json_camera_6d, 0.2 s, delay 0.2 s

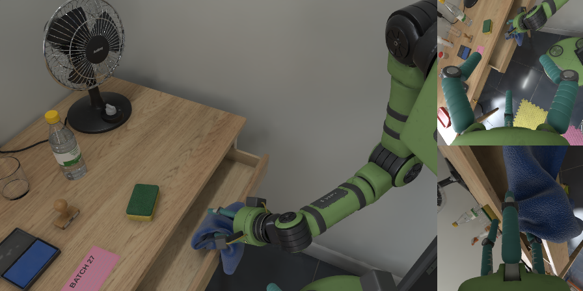R 5 187 901, -63 6 78, 59 68 43, 60. L 101 218 455, -25 -6 97, 95 -20 24, 102. Camera 1523, 0 -71 -70
{"right": {"position": [0.005, 0.187, 0.901], "rotation": [0.503, -0.731, 0.461, 0.593, 0.680, 0.431], "gripper": 0.060}, "left": {"position": [0.101, 0.218, 0.455], "rotation": [-0.179, -0.978, -0.106, 0.951, -0.199, 0.237], "gripper": 0.102}}

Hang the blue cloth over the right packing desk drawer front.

{"right": {"position": [0.019, 0.147, 0.844], "rotation": [0.504, -0.730, 0.461, 0.593, 0.681, 0.430], "gripper": 0.060}, "left": {"position": [0.101, 0.218, 0.455], "rotation": [-0.178, -0.978, -0.106, 0.951, -0.199, 0.237], "gripper": 0.102}}
